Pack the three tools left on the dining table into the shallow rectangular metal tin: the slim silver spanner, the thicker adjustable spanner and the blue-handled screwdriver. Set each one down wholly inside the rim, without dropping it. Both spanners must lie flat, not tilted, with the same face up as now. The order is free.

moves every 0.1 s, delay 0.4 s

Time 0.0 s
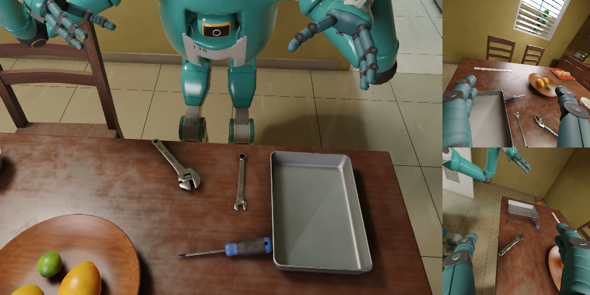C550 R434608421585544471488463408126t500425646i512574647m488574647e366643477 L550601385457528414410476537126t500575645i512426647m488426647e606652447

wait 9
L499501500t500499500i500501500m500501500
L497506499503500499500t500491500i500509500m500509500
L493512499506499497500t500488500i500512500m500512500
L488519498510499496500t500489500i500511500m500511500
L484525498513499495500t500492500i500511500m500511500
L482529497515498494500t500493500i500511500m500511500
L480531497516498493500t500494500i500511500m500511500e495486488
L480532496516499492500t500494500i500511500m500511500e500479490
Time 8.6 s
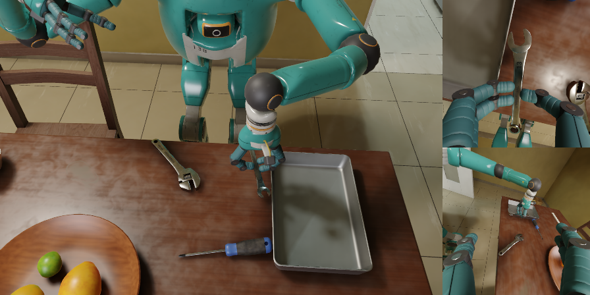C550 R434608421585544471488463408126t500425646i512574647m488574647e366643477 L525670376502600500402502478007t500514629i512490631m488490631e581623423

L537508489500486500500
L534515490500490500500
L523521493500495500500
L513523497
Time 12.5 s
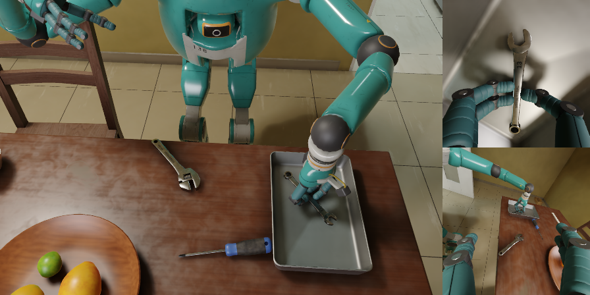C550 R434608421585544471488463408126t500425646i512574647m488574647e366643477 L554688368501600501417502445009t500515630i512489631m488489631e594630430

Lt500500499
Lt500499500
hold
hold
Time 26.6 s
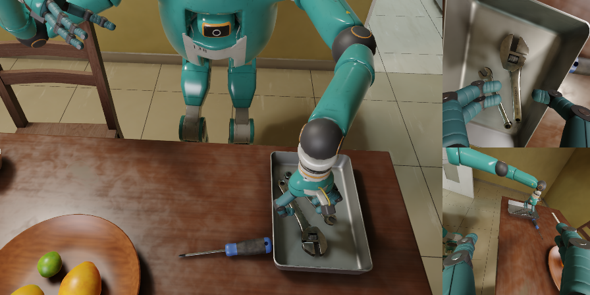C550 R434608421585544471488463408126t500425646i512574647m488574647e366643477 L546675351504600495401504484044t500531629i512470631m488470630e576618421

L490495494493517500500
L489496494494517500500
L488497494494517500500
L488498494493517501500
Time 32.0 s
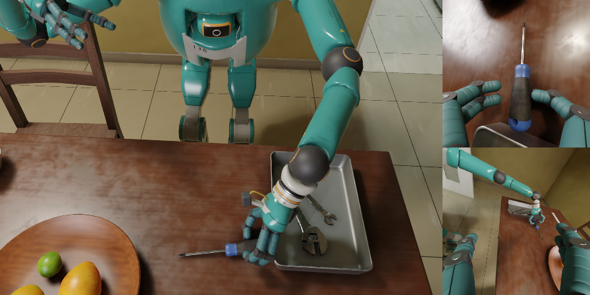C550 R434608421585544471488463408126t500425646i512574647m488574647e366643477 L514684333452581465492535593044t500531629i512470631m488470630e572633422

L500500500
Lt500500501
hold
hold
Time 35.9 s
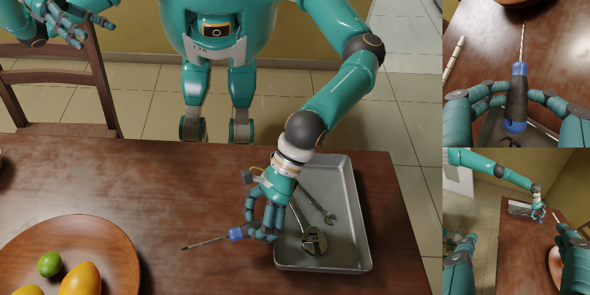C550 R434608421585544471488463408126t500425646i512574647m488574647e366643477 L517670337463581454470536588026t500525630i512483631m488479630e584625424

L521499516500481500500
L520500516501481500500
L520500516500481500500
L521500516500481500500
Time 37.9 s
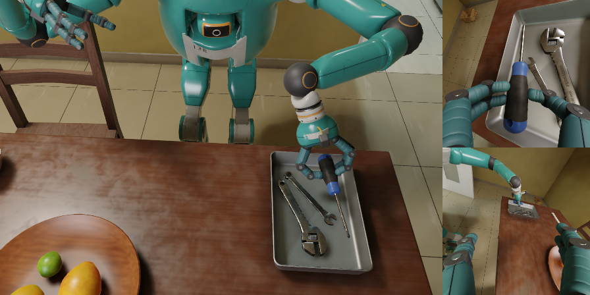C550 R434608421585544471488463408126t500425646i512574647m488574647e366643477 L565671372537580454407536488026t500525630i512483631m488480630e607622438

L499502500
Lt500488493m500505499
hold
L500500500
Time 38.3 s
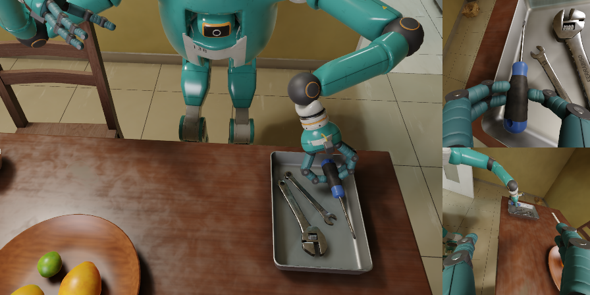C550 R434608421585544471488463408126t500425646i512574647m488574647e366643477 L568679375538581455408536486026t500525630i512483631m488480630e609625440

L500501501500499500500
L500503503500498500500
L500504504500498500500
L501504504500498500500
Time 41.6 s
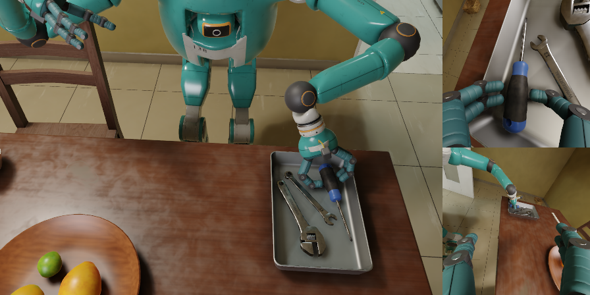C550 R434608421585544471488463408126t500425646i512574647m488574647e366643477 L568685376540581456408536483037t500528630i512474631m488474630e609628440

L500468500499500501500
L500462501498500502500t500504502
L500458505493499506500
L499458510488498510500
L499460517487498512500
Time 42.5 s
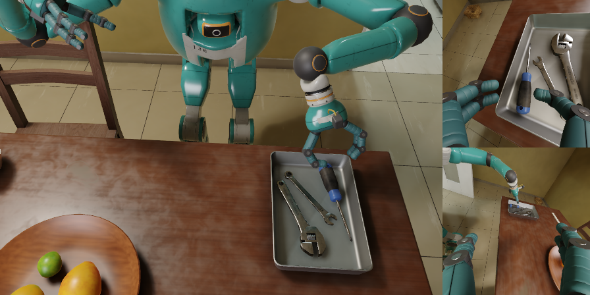C550 R434608421585544471488463408126t500425646i512574647m488574647e366643477 L568663378533579448406525478052t500535632i512466634m488466633e615618445

L499491513496499505500
L499496507498500503500
L500499502
hold
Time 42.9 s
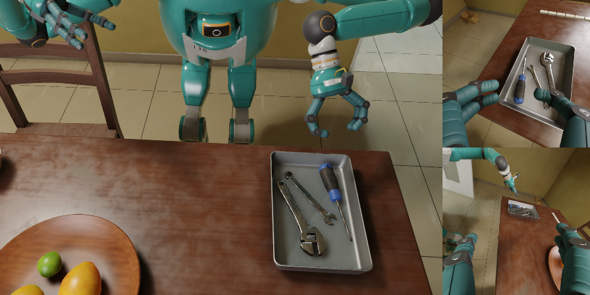C550 R434608421585544471488463408126t500425646i512574647m488574647e366643477 L567650388522573435404506473052t500535632i512466634m488466633e623611455

hold
hold
hold
hold
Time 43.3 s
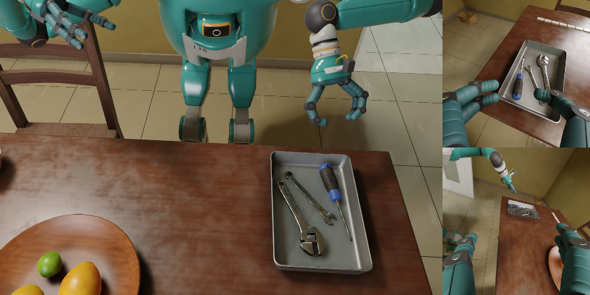C550 R434608421585544471488463408126t500425646i512574647m488574647e366643477 L566648391519571432404500473052t500535632i512466634m488466633e625608459

hold
hold
hold
hold
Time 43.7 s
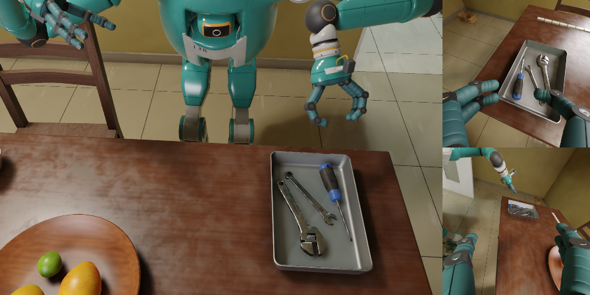C550 R434608421585544471488463408126t500425646i512574647m488574647e366643477 L567648391519571432404500473052t500535632i512466634m488466633e625608459

hold
hold
hold
hold
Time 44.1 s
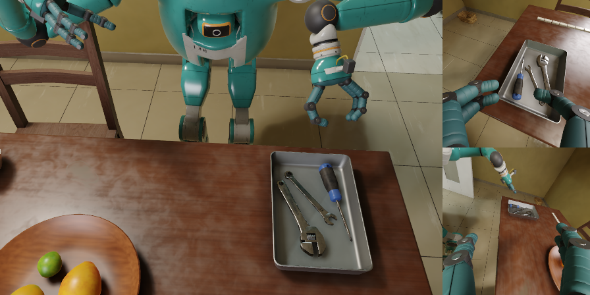C550 R434608421585544471488463408126t500425646i512574647m488574647e366643477 L567648391519571432404500473052t500535632i512466634m488466633e625608459

done
